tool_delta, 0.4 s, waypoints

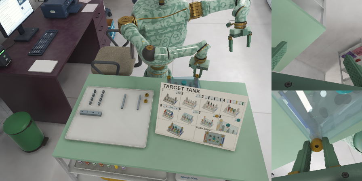R 311 940 982, 0 100 0, -91 0 41, 22. L 575 825 1087, 10 92 -37, 96 0 28, 110. Base. Camera 1056, -6 73 68, 100 8 0

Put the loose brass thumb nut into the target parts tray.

R498500499501500404478 L500500500 B500500500
